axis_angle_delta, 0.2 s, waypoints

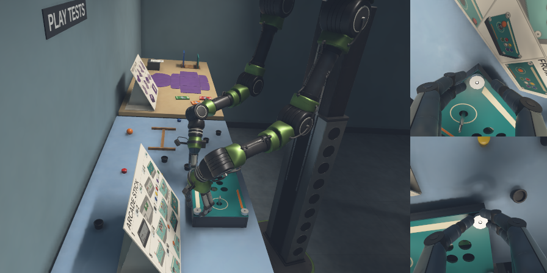R 506 34 77, 0 0 -100, -30 -95 0, 14, tips 0 -16 144, 12 10 145, -12 19 147. L 569 296 82, 0 0 -100, 54 -84 0, 43, tips 0 31 145, 12 -29 147, -12 -29 147. Base. Camera 877 1112 820, -32 -83 -46, -95 32 8

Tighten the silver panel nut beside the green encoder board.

right position: -0.2 0.0 0.1; rotation: 0.00 0.01 -1.00 12.4; gripper: 0.0; thumb: 0.0 2.0 -0.9; index: 0.0 -0.8 -0.4; middle: 0.0 -2.1 -0.8
left position: -0.1 0.0 0.1; rotation: 0.30 -0.95 0.11 0.3; gripper: 4.2; thumb: 0.0 0.0 0.0; index: 0.0 0.0 0.0; middle: 0.0 0.0 0.0
base: 0.0 0.0 0.0
